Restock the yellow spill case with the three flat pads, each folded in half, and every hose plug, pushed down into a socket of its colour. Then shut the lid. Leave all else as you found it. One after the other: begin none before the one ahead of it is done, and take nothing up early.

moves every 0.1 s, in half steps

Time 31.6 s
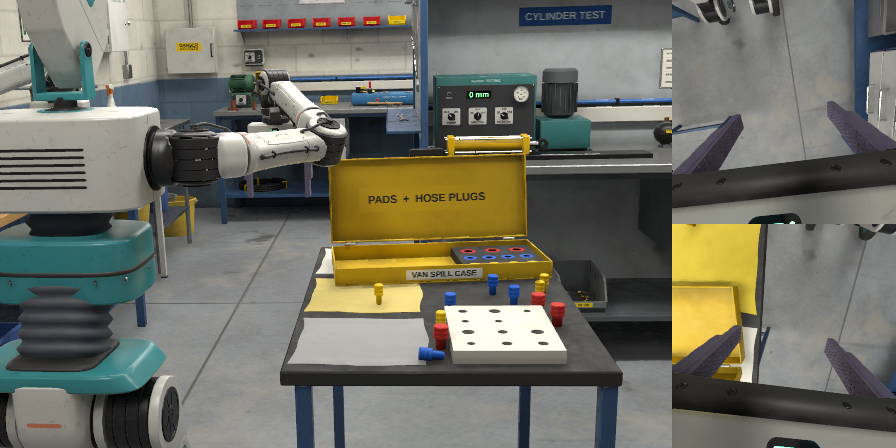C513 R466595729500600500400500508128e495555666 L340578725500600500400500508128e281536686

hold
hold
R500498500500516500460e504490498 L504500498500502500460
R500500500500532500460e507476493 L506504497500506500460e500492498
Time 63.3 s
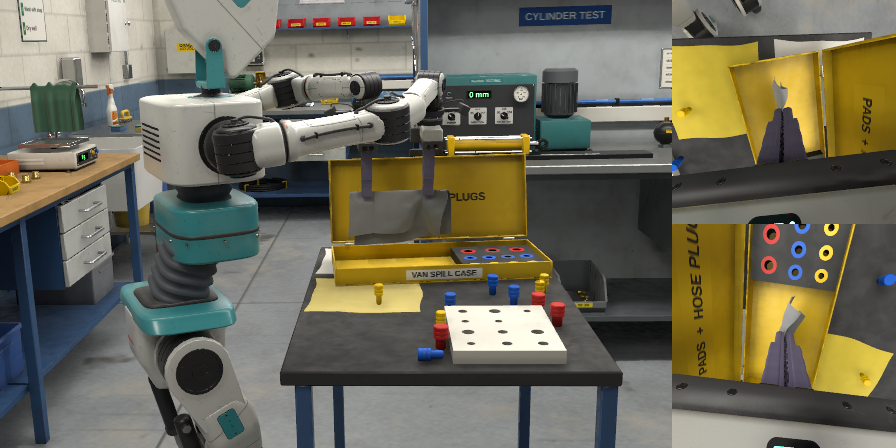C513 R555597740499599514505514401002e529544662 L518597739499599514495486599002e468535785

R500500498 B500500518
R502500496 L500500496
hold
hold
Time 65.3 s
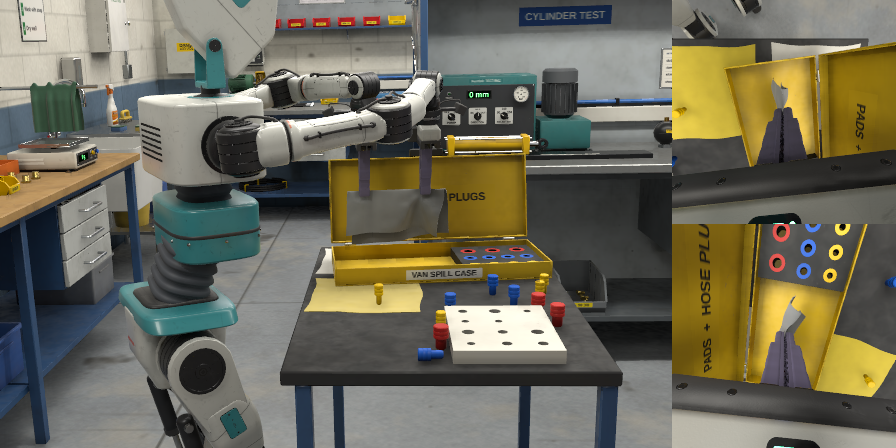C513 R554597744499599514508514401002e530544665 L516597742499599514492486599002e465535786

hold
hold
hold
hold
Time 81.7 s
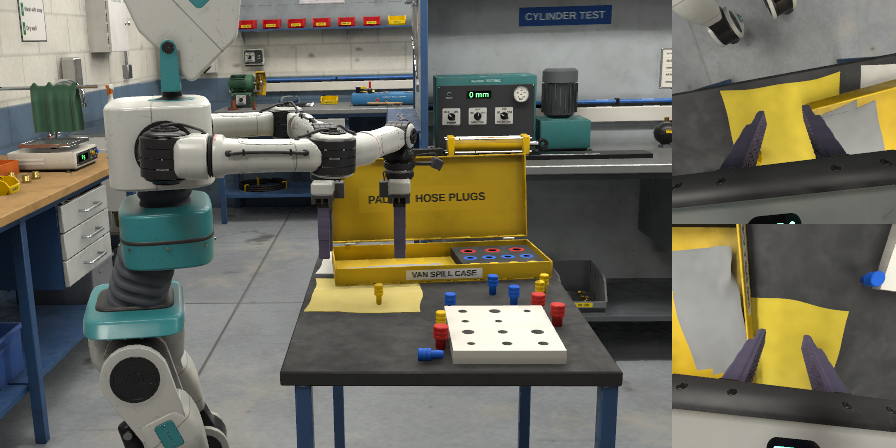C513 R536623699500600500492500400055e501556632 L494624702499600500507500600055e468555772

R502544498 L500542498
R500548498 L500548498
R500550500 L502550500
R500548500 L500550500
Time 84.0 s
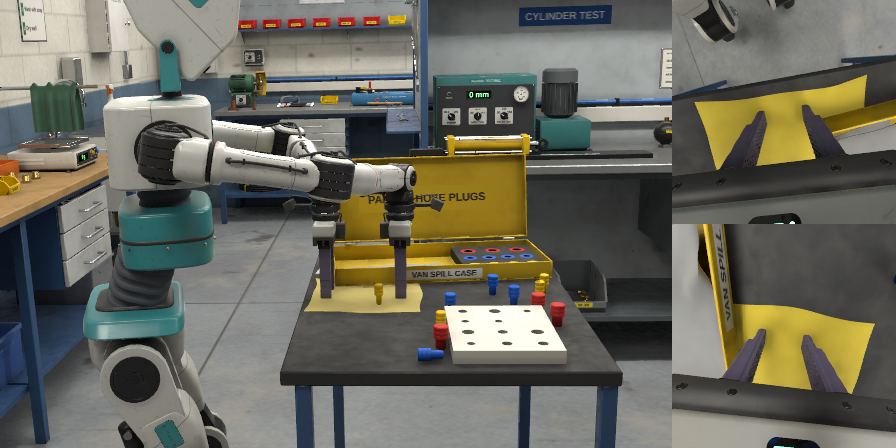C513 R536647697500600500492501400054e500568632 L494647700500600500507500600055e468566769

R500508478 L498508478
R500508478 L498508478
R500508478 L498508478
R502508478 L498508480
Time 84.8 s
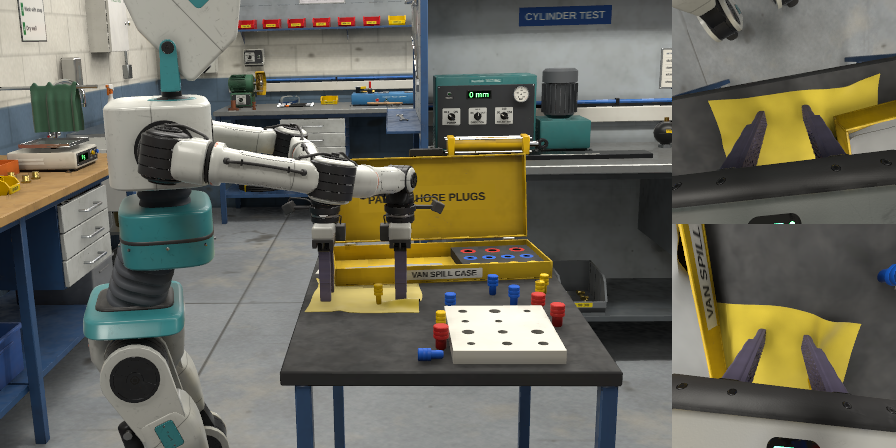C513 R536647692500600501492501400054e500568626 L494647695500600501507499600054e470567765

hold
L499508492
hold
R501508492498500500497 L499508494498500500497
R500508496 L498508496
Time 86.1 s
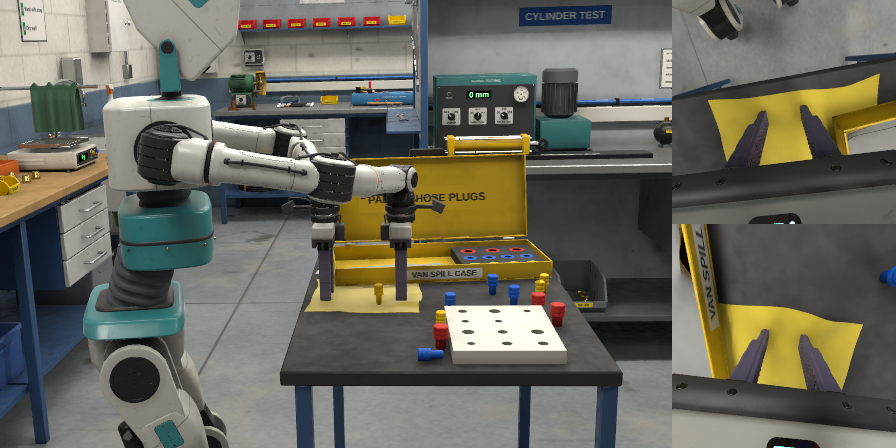C513 R536647693500600500492500400045e500568629 L494647696501600500508500600049e469567767

R499508510500500500497 L499508512
R499508510 L499508512
R499508510500500500497 L501508514
R499508510 L499508510502500502497
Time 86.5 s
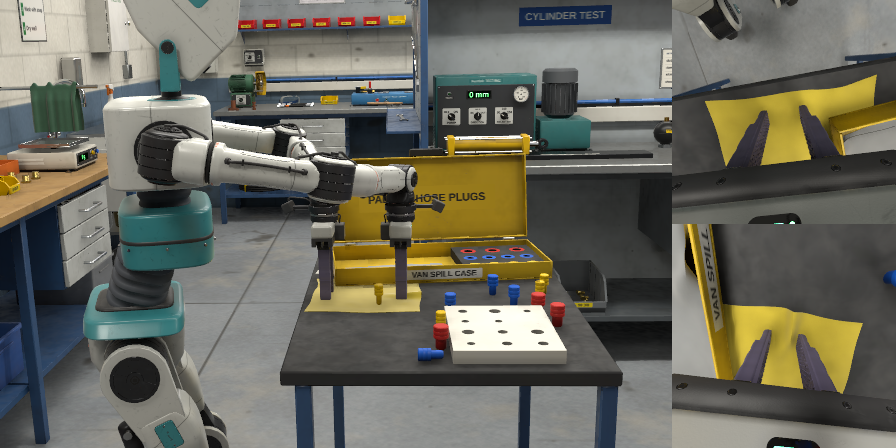C513 R536647694500600500492500400038e500568630 L494647697501600499508500600046e469567768

R499508506500500500497
L499508506500500500497
R500508504500500500497
L500508504500500502497
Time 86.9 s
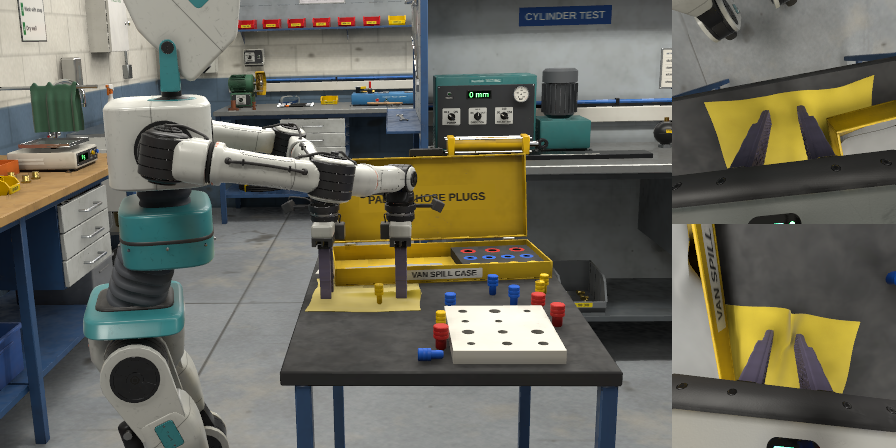C513 R536647695500600500492500400032e500568631 L494647698501600500508500600040e469567768

R498508500500500502497
L500508502500500500497
R498508500500500500497
L498508500500500500497
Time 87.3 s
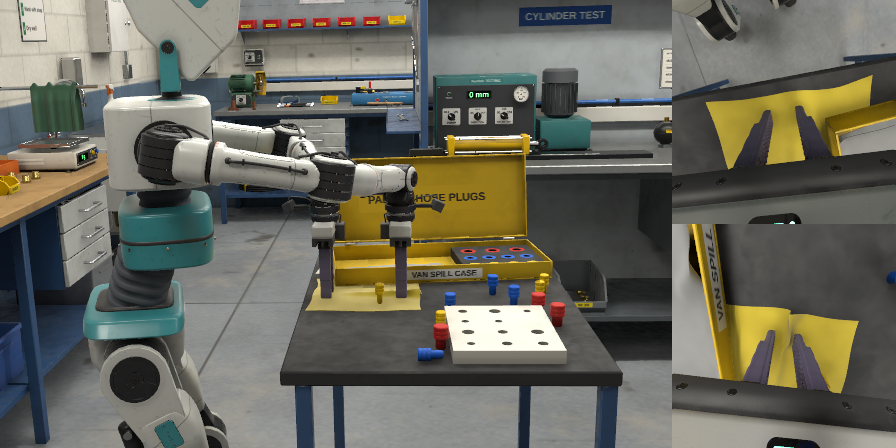C513 R536647695500600500492500400027e500568631 L494647698500600500508500600036e469567768

R498508500500500502497
L498508500500500502497
R500508500500500500497
L500508500500500500497
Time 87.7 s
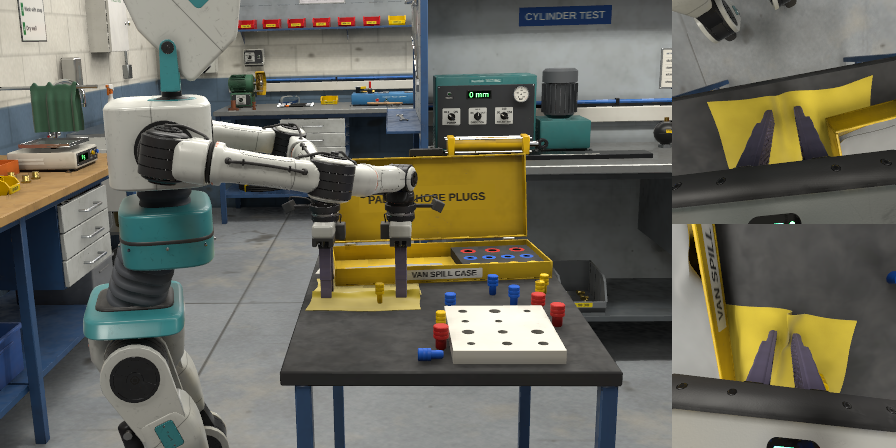C513 R536647695500600500492500400022e500568631 L494647698500600500508500600031e469567768

R500508500500500500497
L500508500500500500497
R500508500500500502497
L498508502500498500497
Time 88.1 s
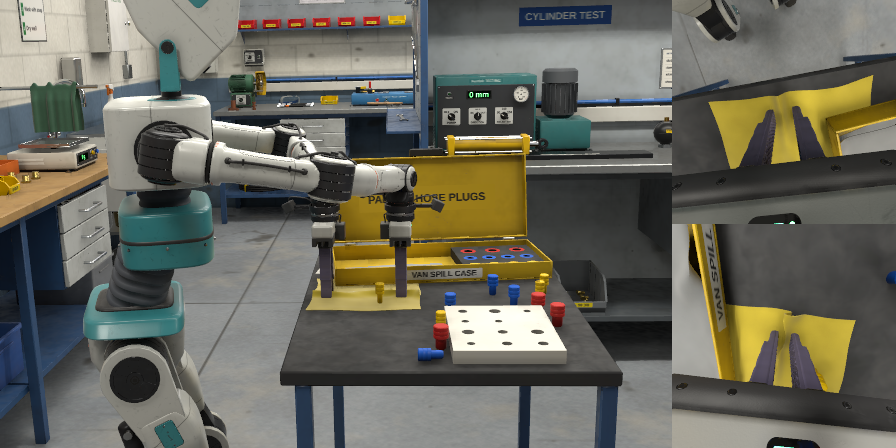C513 R536647695500600500492500400018e500568631 L494647698500600500508500600027e469567768

R498508500500500500497
L500508502500500502497
R500508500500500500497
L500508500500500500497
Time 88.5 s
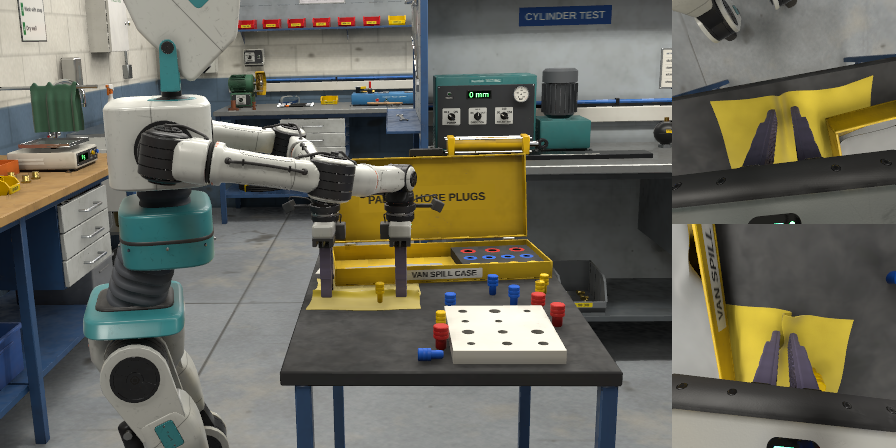C513 R536647695500600500492500400013e500568631 L494647698500600500508500600022e469567768

R500508500500500502497
L498508500500500500497
R500508500500500500497
L498508500500500502497
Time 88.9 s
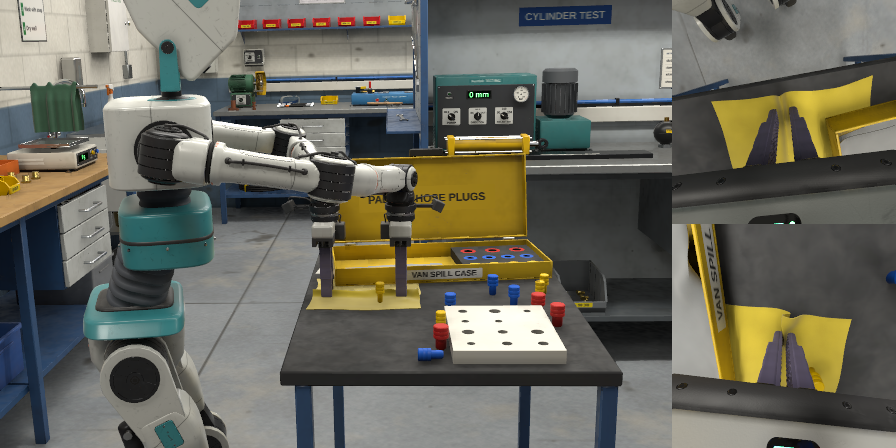C513 R536647695500600500492500400007e500568631 L494647698500600500508500600018e469567768

hold
L498508502500500500497
hold
L498508500500500502497
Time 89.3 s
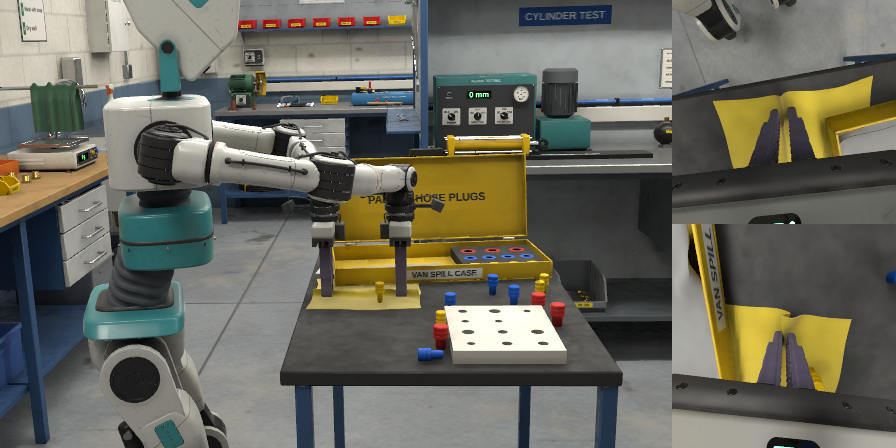C513 R536647695500600500492500400007e500568631 L494647698501600500508500600014e469567768

hold
L498508500500500500497
L500508502500500500494
R500508502 L499508506
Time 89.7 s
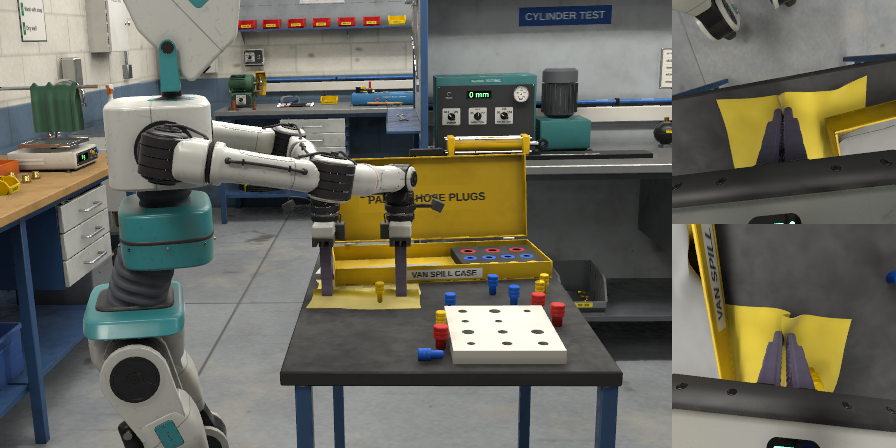C513 R536647695500600500492500400007e500568631 L494647698500600500507500600003e469567768

R500508504 L499508508
R499508506 L499508512
R499508508 L499508512
hold
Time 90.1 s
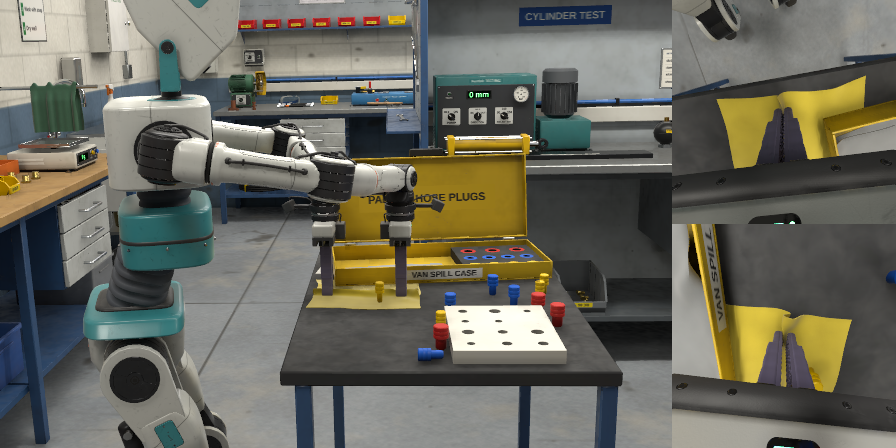C513 R536647695500600499492499400006e500568631 L494647699500600499507501600003e468567769

R499508506502498500495
hold
hold
hold
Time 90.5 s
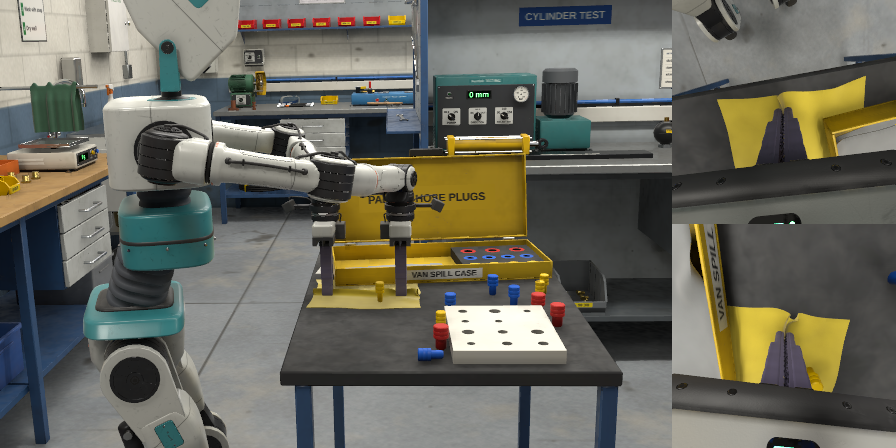C513 R536647696500600500493500400002e500568631 L494647699500600499507501600003e468567770

hold
hold
hold
hold
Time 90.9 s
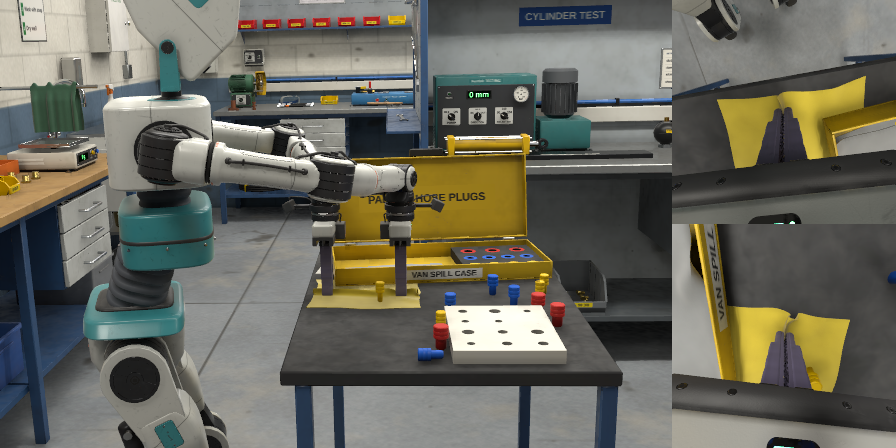C513 R536647696500600500493500400002e500568631 L494647699500600499507501600003e468567770

R500502504 L497502508
R500496504 L497496508
R502496498 L498496500
R503496492 L499496494
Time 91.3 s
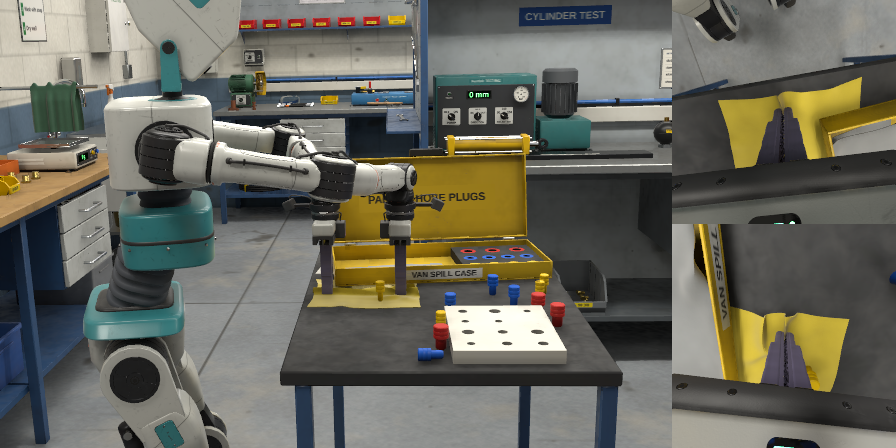C513 R536646696500600500493500400002e500568631 L494646700500600500507500600003e468567770

R501498488 L499500490
R501500488 L499500488
R501502486 L499500486e505496490
R501502484 L499500484e505494490
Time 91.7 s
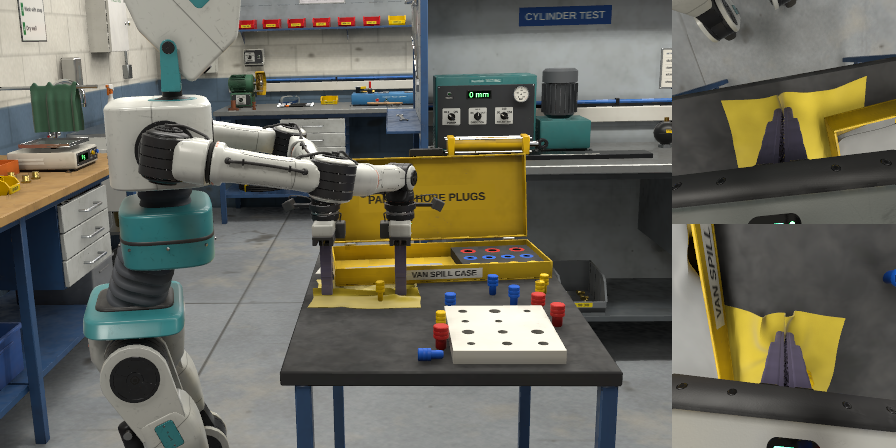C513 R536646694500600500493500400002e500567628 L494646698500600501507499600003e469567768

R502500482 L498500482
R502500482 L496500480
R503502484 L496500480
R503502484 L498500480
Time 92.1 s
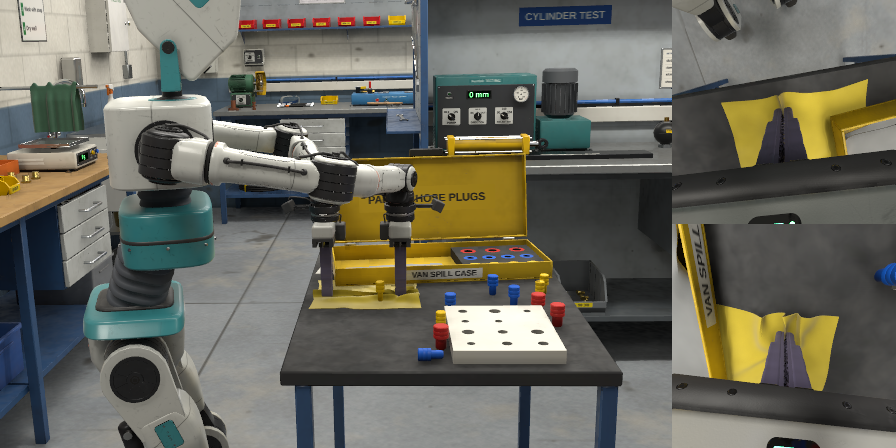C513 R536646691500600501493501400002e500567625 L494646696500600501507499600003e470566765

R503502484 L498500482
R503502486 L495498484
L495498486
L497500490
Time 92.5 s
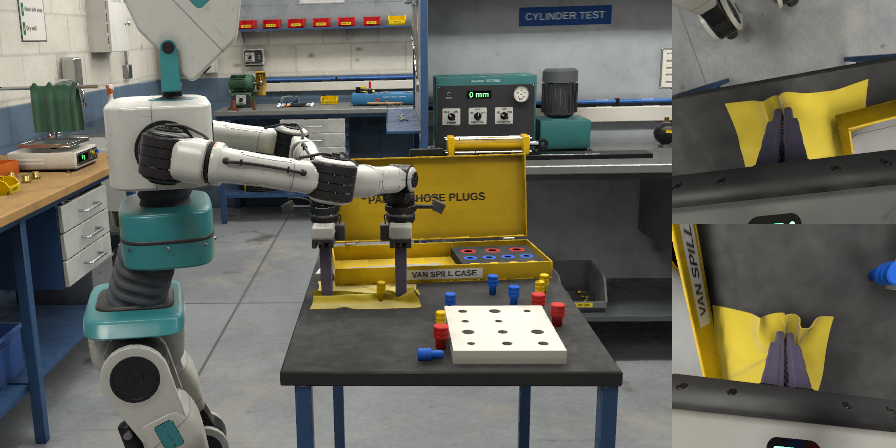C513 R536646689500600501493501400002e500567623 L494646694500600501507499600003e471567763

hold
hold
hold
hold
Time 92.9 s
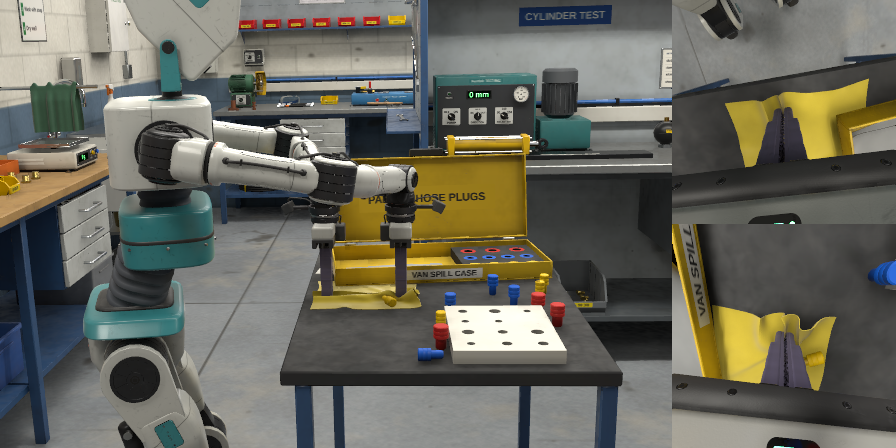C513 R536646689500600500493500400002e500567623 L494646694500600501507499600003e471567763

hold
hold
R502496494 L497494490
R503492492 L497488486
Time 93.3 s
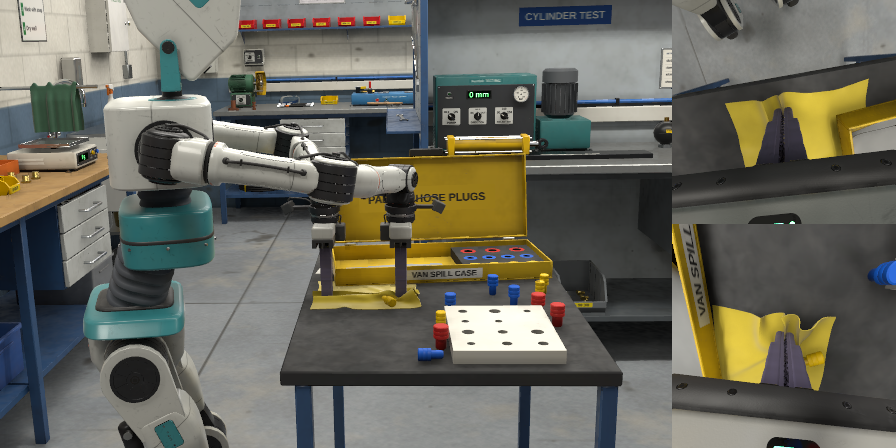C513 R536646689500600500493500400002e500567623 L494646694500600501507499600003e471566763

R503488492 L495486484
R503488490 L495488484
R503488492 L497488484
R503488492 L497486484
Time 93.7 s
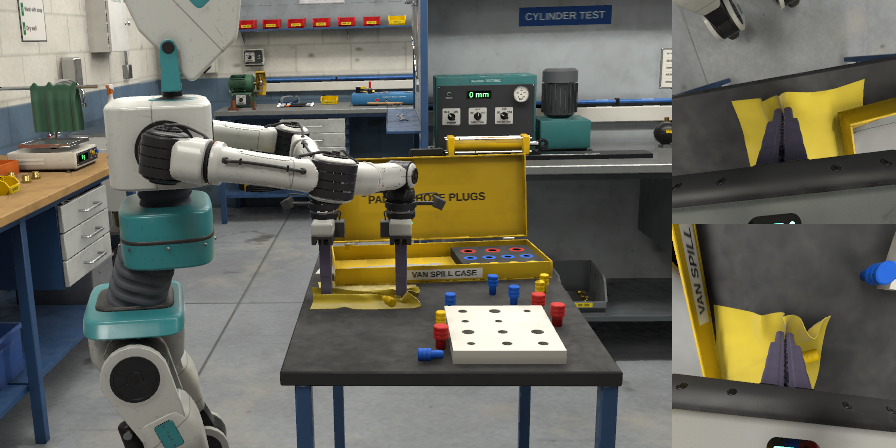C513 R536644688500600500493500400002e501566622 L494644692500600501507499600003e471565762

R501486492 L497486484
R501486494 L497486484
R503488492 L497486484
R503488492 L497486484
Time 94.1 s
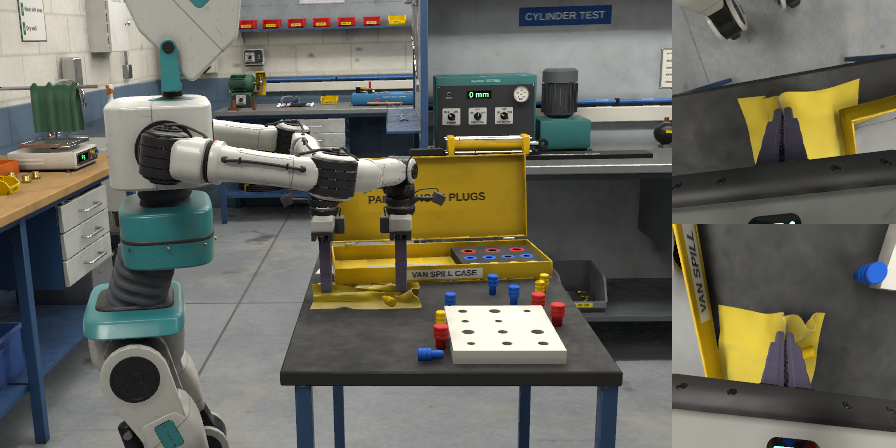C513 R536641686500600500493500400002e501565620 L494641691500600501507499600003e472564761

R501488492 L497484484
R501486490 L497484484
R501486490 L497484484
R501488492 L497486484
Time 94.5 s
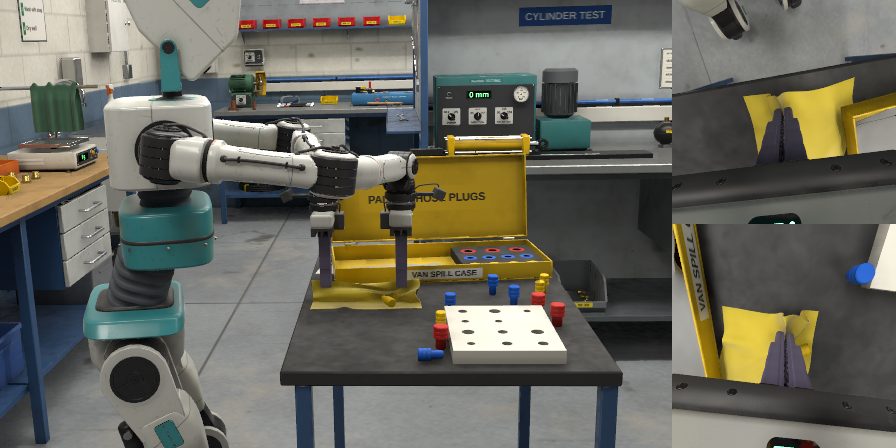C513 R536638685500600500493500400002e501563618 L494638689500600501507499600003e472563760

R501488492 L497486484
R501488490 L497484484
R501488490 L497484486
R501488492 L497484486
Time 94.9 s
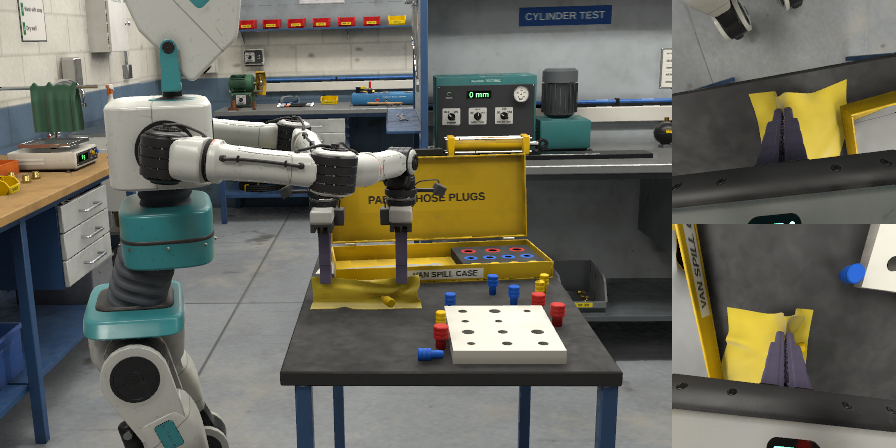C513 R536635683500600500493500400002e501562616 L494636687500600501507499600003e473562758

R501486494 L497484486
R501486494 L497484488
R501486494 L497482490
R501486494 L497482490
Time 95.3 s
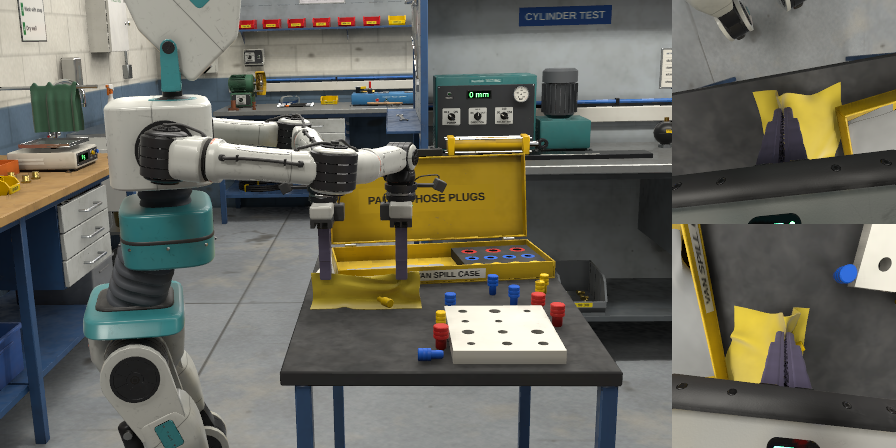C513 R536632682500600500493500400002e501561615 L494633686500600501507499600003e473561757

R501486494 L497482488
R501486494 L497482488
R501486494 L497482488
R500486496 L497484490
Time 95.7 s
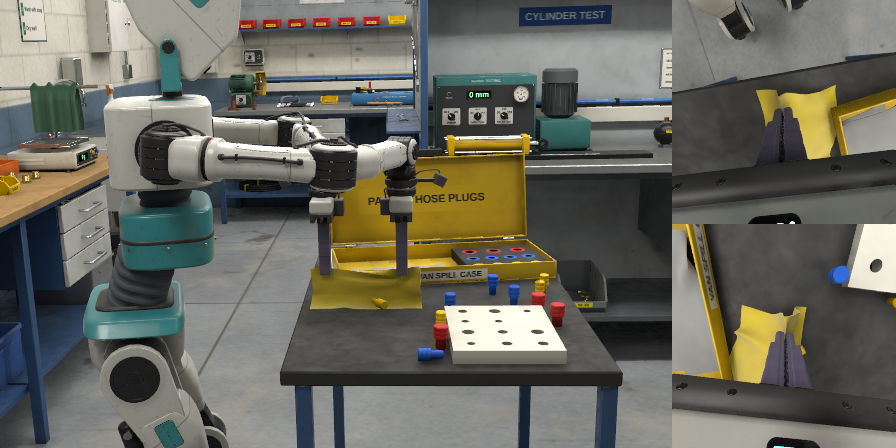C513 R536629681500600500493500400002e501559614 L494630685500600501507499600003e473559756

R500486496 L497482488
R498486496 L497482488
hold
R500498498 L497492492
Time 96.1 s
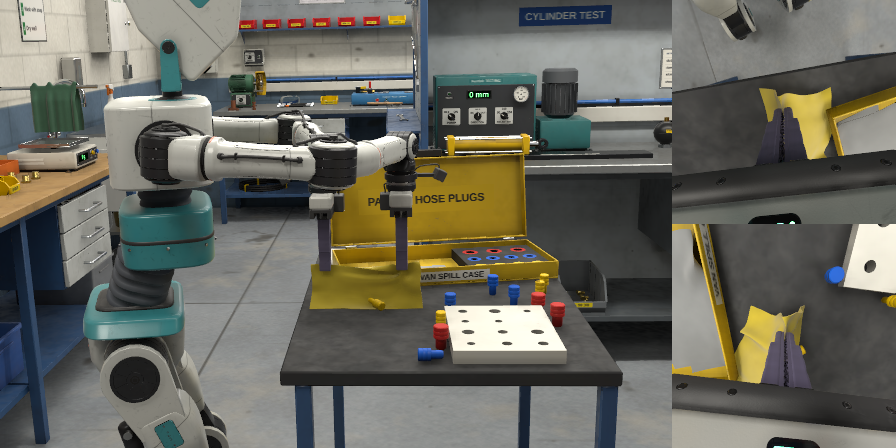C513 R536627680500600500493500400002e501558613 L494627684500600501507499600003e474558756

hold
hold
hold
hold
